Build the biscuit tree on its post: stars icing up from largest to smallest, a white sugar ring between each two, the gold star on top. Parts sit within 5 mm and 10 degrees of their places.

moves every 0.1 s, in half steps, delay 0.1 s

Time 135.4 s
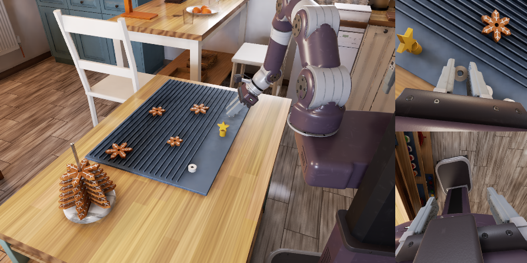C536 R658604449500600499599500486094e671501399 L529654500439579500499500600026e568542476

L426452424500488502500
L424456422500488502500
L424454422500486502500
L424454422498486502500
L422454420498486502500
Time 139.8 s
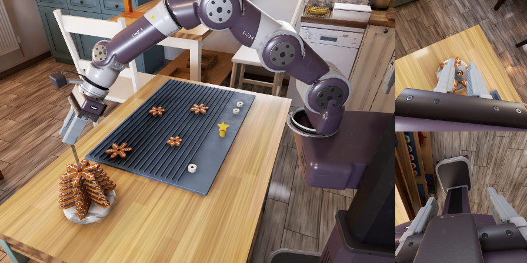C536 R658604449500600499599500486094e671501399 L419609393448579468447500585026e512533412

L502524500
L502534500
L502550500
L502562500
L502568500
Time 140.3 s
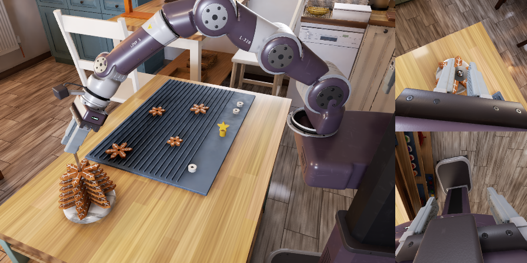C536 R658604449500600499599500486094e671501399 L419619393448579468447500585026e508538412

L502562500
L502548500
L504530500
L504516500
L502510500
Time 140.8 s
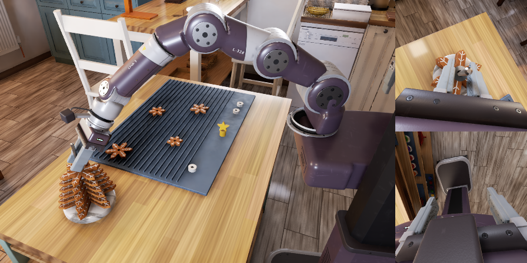C536 R658604449500600499599500486094e671501399 L419632393448579468447500585026e505545412

L502506502
L502504502498500500512
hold
hold
hold
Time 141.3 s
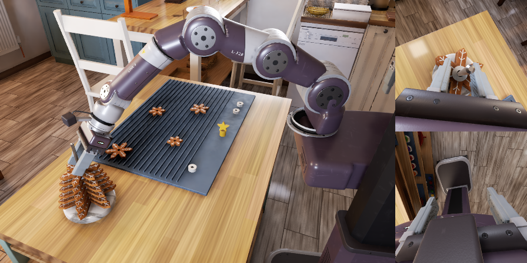C536 R658604449500600499599500486094e671501399 L419634393448579467447500585038e505546412

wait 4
L504498500
hold
hold
hold
L519480511
L541464526
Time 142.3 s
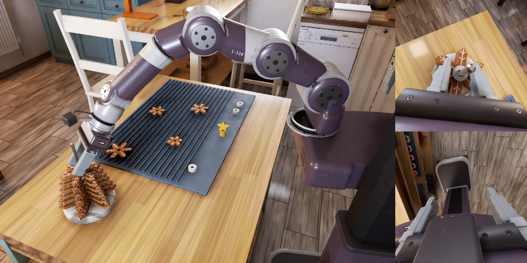C536 R658604449500600499599500486094e671501399 L420634394448579467447500585038e505544413

L559464551500504500500
L570484574500508500495
L557512593500514500500
L538538604500522500493
L528552610500526498500
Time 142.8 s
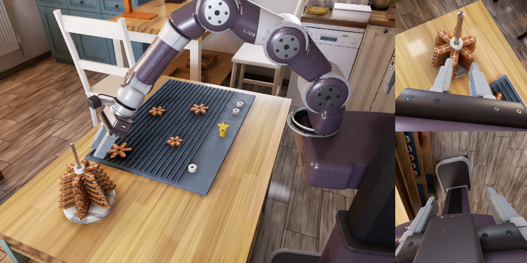C536 R658604449500600499599500486094e671501399 L433631411445578471454500589029e513536422

L526552610500526498500
L528550610502526500500
Re500502500 L528550610502526500500e499532554
L526552608502526500500
L519556597500524500500
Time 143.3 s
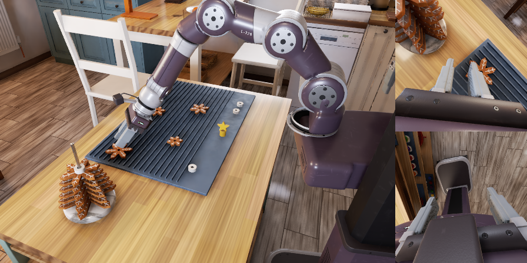C536 R658604449500600499599500486094e671501399 L440645439441579485476501597029e513544436

L502558564500516500500
L488552529502508500500
L488530505
L494508498
hold
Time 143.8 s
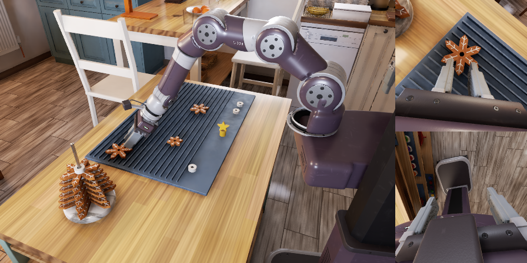C536 R658604449500600499599500486094e671501399 L439657450439579491485500599029e511554440

L502498498
hold
L500500500
L496512500
L494524498
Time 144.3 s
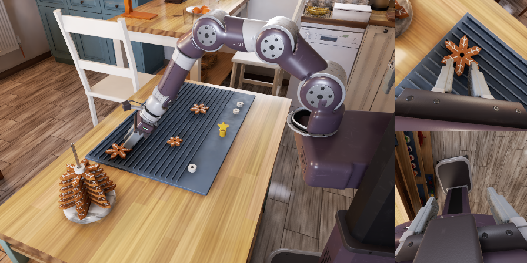C536 R658604449500600499599500486094e671501399 L439657450439579491485500599029e511555440

L496526498
L500522498500502502500
L500510500
hold
L502498500500500500500
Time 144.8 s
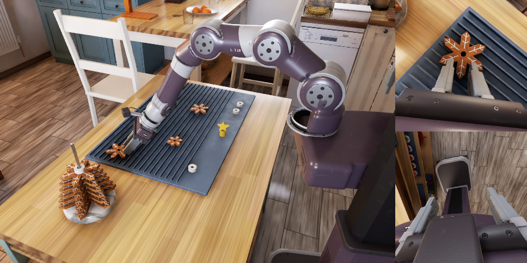C536 R658604449500600499599500486094e671501399 L438663450439579491486500599029e510560440

L502498498500500500486
hold
L502498500
hold
L502498500500500500497
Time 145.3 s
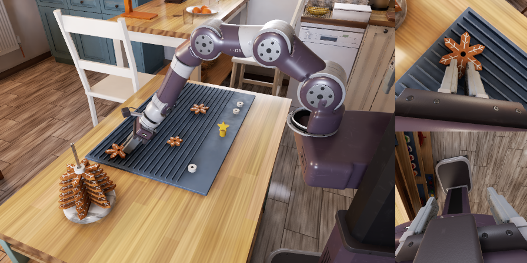C536 R658604449500600499599500486094e671501399 L438663450439579491486500599018e510560440

hold
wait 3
L502472498500500500496
L502444496500498500500
L499416490500494500500
L497402482500490500500
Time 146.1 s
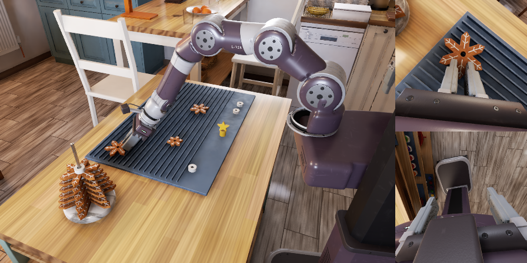C536 R658604449500600499599500486094e671501399 L438656450439579491485500599017e511552439

L493390474500486500500
L494388470500484498500
L492388467500484498500
L492390466500484500500
L488394455500482500500
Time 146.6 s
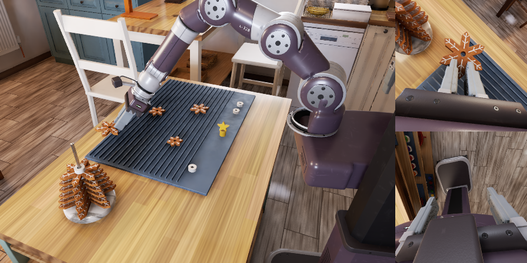C536 R658604449500600499599500486094e671501399 L436628443441579484473500596017e517532434

L483404443498480500500
L476420425498478500500
L471438410500478500500
L467460400500480500500
L466476398500482500500
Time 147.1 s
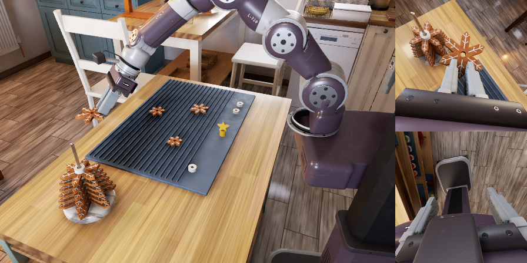C536 R658604449500600499599500486094e671501399 L430608425445579473456500590017e519526425

L471490414500484500500
L479494437498488502500
L490498465498494502500
hold
hold
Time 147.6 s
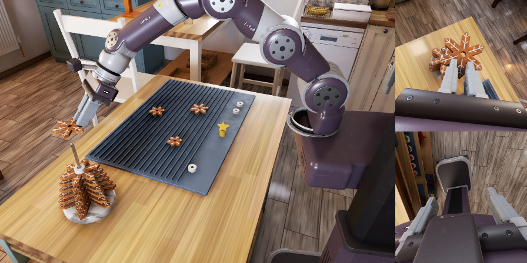C536 R658604449500600499599500486094e671501399 L423606408448579468447500585017e515529420

hold
L507498490
L511500479
L514502471
L514502471
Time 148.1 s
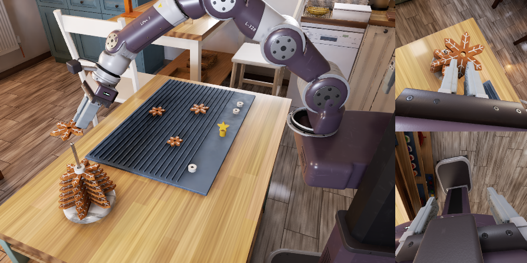C536 R658604449500600499599500486094e671501399 L425607405448579468448500585017e516528418

L514504471
L513506475
L509506480
L507508486
L504510494
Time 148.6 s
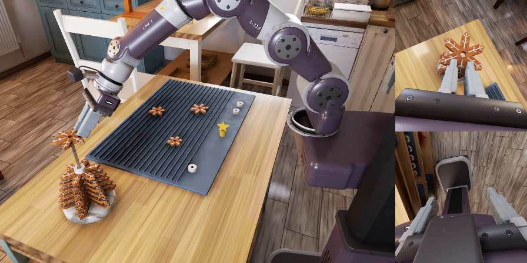C536 R658604449500600499599500486094e671501399 L427609399448579468448500585017e517527415

L504516498
L502524500
L502534500
L502548500
L502560500
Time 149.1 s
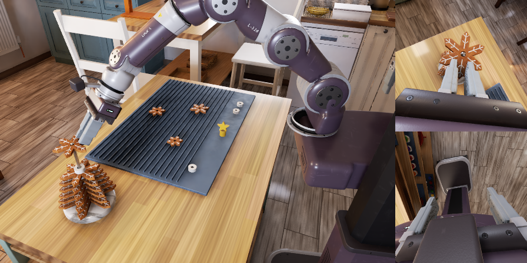C536 R658604449500600499599500486094e671501399 L427616398448579468447500585017e514531415

L502562500
L502550500
L502538500
L502526500
L502516500
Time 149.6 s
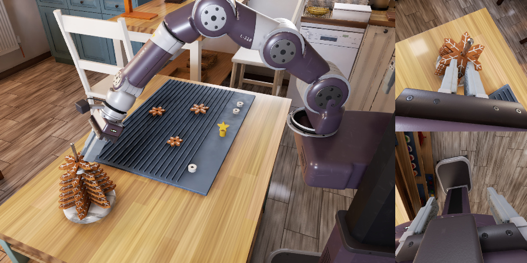C536 R658604449500600499599500486094e671501399 L427629398448579468448500585017e509538415

L502506500500498500510
hold
hold
hold
hold
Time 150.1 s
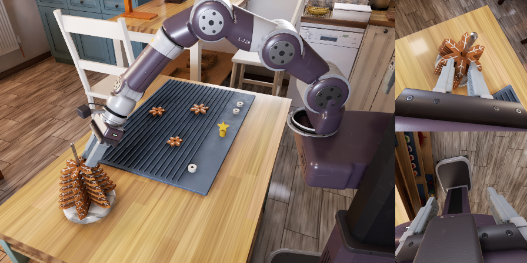C536 R658604449500600499599500486094e671501399 L427631398448579467447500585027e509539415

hold
L519480511
L541464524
L570464540500504500500
L591480549500506500503
L604506548500510500500
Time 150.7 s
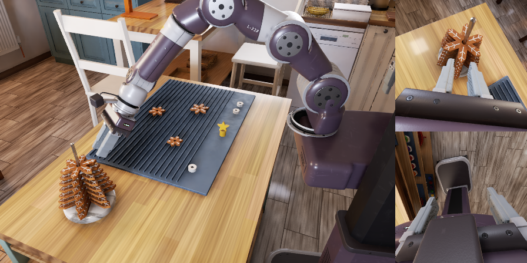C536 R658604449500600499599500486094e671501399 L439625405447579469449500586030e517529418

L606530542498514500500e541480518
L606542538500518498500e533488516
Re500496504 L606546538500520498504e537500514
L606544538500518498500
L608544538500518500500
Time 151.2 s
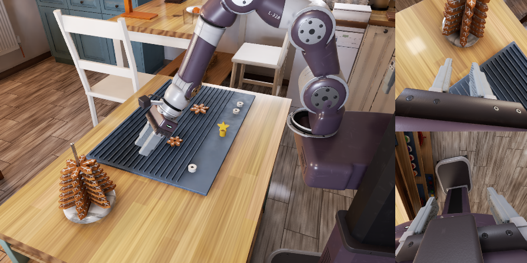C536 R658604449500600499599500486094e671501399 L466635415443578476462500593034e528527423

L608544538500518498500
L606544538500520498500
L604544538500520498500
L604546538500518500503
L588554535502518500500
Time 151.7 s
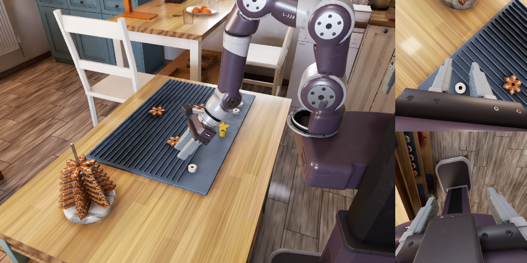C536 R658604449500600499599500486094e671501399 L493646425440578486478501598037e536532430

Re500500502 L564560530502516500500e508554531
Re500498502 L519554515500512498500e504552508
Re498498502 L482540501e493540490
L476522495
hold
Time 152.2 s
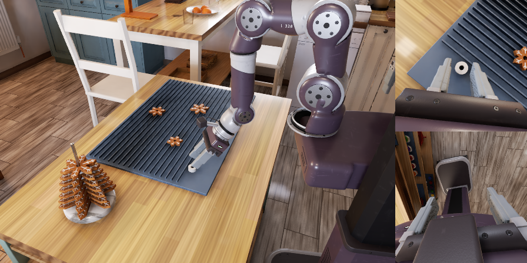C536 R658604449500600499599500486094e671500399 L497658428439579491486501599037e536544432

hold
hold
L498510502
L494522502
L494526500
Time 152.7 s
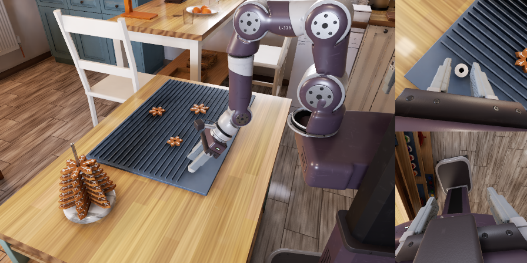C536 R658604449500600499599500486094e671500399 L496661428439579491486501599037e534546433

L498520500
L500510500
hold
L502498498
L502498498500500500488
hold
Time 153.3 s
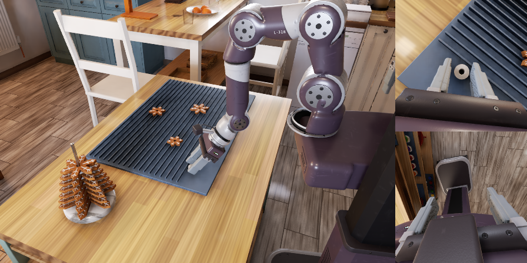C536 R658604449500600499599500486094e671500399 L496664428439579491486500599037e533549433

hold
L502498500500500500497
hold
L502498500500500502496
L502498500500500502509
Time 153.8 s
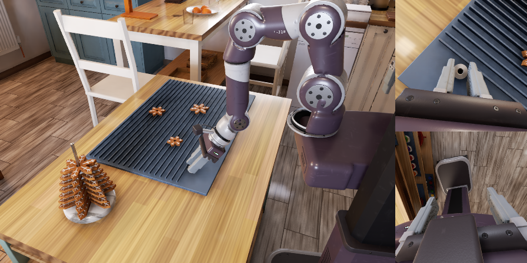C536 R658604449500600499599500486094e671500399 L496664428439579491486501599026e533549433

hold
hold
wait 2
L500474498502500500506
L496448496
L479426489500494500500
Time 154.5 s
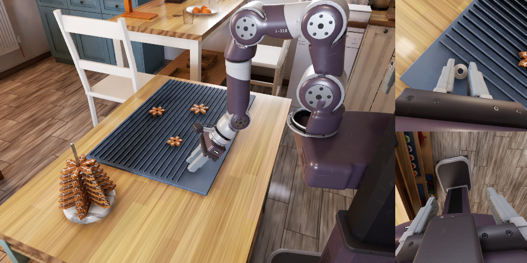C536 R658604449500600499599500486094e671500399 L495659428439579492487499599026e535544431

L461418482498490500500
L443414475500488500500
L434416470500486500500
L432418468500486500500
L434418468500486500500
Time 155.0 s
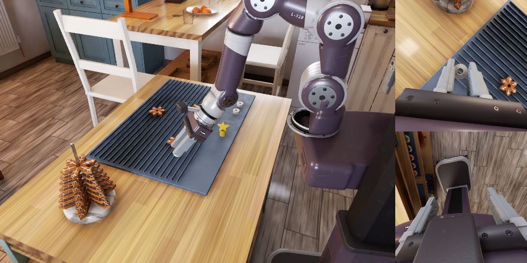C536 R658604449500600499599500486094e671500399 L481638422440579486476500597026e539527423

L434418468500486500500
L434418470498484500500
L432420470498484502500
L428422468498486502500
L424430466500486502500
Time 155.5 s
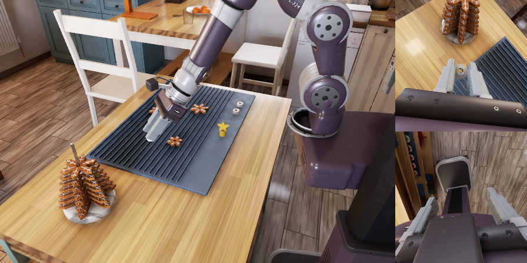C536 R658604449500600499599500486094e671500399 L463617414443579478464500593026e536515419

L418438461500486502500
L412450461500486502500
L406460459500486500500
L404472459500486502500
L406482459498488502500
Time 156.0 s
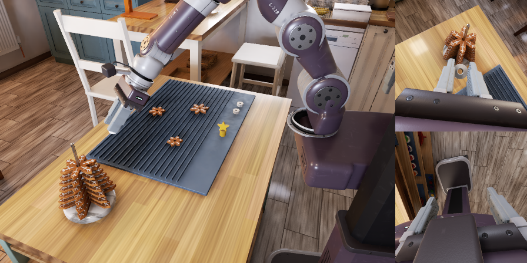C536 R658604449500600499599500486094e671500399 L439607403447580471452500588026e525518416

L422490466498490502500
L443494475500492502500
L471494486
hold
hold
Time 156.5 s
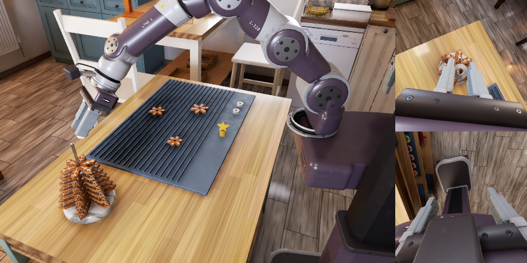C536 R658604449500600499599500486094e671500399 L426606398448579468447500585026e517526414

hold
L492500496
L483504489
L477506485
L477506485
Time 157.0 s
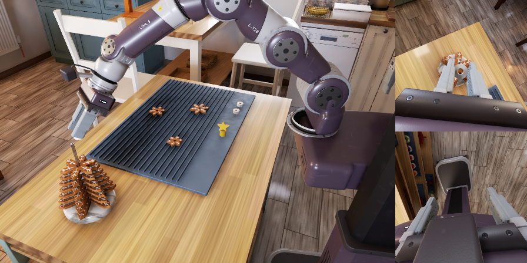C536 R658604449500600499599500486094e671500399 L423607396448579468447500585026e515529413

L483508489
L488508491
L496510496
L500516500
L502524500
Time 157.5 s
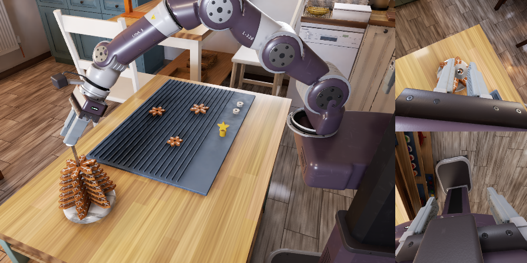C536 R658604449500600499599500486094e671500399 L420610394448579468447500585026e512532412

L502534500
L502550500
L502560500
L502554500
L502542500
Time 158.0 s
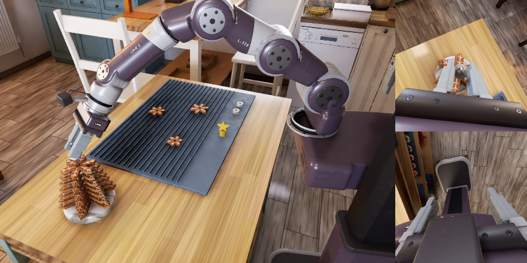C536 R658604449500600499599500486094e671500399 L420623394448579468447500585026e508539412

L504528500
L504518500
L504510500
L502504500498500500512
hold
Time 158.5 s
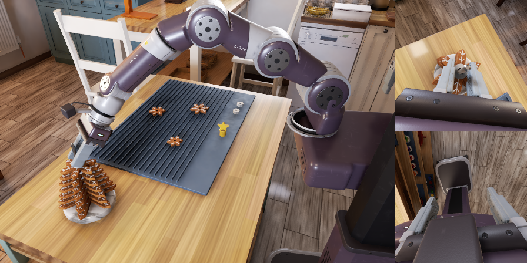C536 R658604449500600499599500486094e671500399 L420628394448579467447500585036e507542412

L502500502
hold
hold
L502496500
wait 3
L517482511
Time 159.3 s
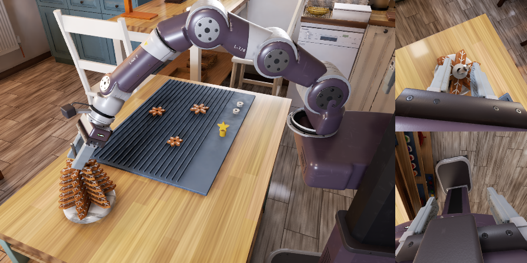C536 R658604449500600499599500486094e671500399 L420628394448579467447501585038e506542413

L535466522
L560462541500502500500
L577472558500504500508
L576492576500510500500
L567510588500518500507
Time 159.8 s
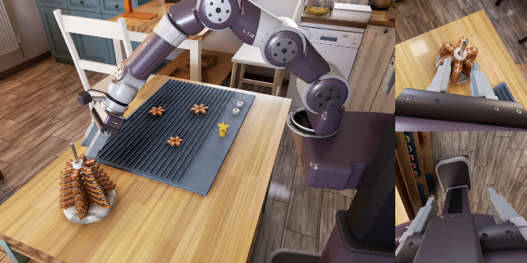C536 R658604449500600499599500486094e671500399 L432622403447578468449500586046e516529418

L563522594500520498500
L563524596500522498507
L563524596500522500500
L563524596502522500507
L565524596502522498500
